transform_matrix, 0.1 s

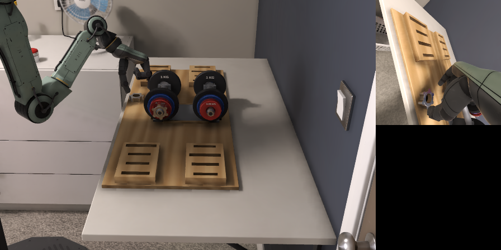R 504 10 62, -4 -41 -91, 100 -7 -2, 43, tips 19 13 148, 19 99 150, 8 53 89, -14 48 80. Base. Camera -144 -1385 738, 46 75 -48, 85 -52 1
matrix: 0.057 0.997 -0.045 0.504 0.911 -0.070 -0.405 0.010 -0.408 -0.018 -0.913 0.062; gripper: 0.043; thumb: 0.019 0.013 0.148; index: 0.019 0.099 0.150; middle: 0.008 0.053 0.089; ring: -0.014 0.048 0.080
base: 0.000 0.000 0.000

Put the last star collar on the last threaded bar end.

matrix: 0.057 0.998 -0.020 0.498 0.936 -0.061 -0.346 0.010 -0.347 0.001 -0.938 0.059; gripper: 0.044; thumb: 0.020 0.013 0.148; middle: 0.008 0.053 0.090; ring: -0.014 0.048 0.079
base: 0.000 0.000 -0.001
